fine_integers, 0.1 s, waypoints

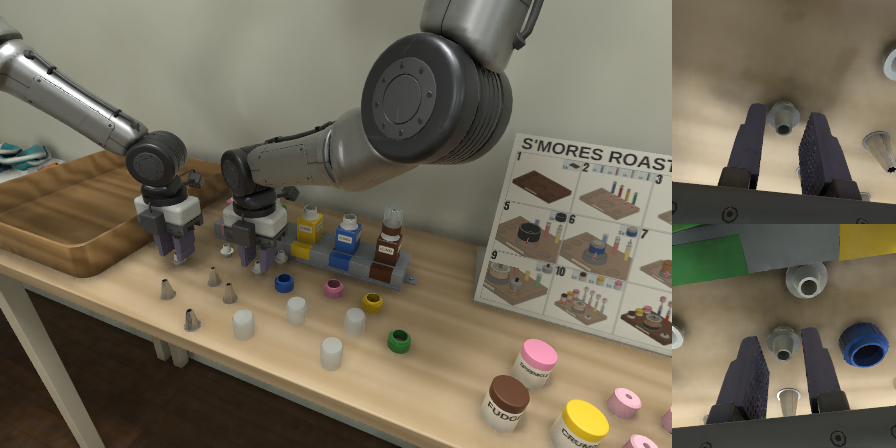R 103 83 34, 0 0 -100, 0 -100 0, 28. L 69 233 36, 0 0 -100, 0 -100 0, 28. Base. Camera -349 -199 422, 82 25 -51, 33 -94 6
10309,8319,3393,31395,-11,17,2810,6918,23255,3622,31403,46,-9,2810,0,0,0

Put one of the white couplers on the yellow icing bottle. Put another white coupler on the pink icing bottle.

10331,8313,2681,31403,-13,29,2810,6924,23256,3075,31403,-89,4,2810,-12,46,-10
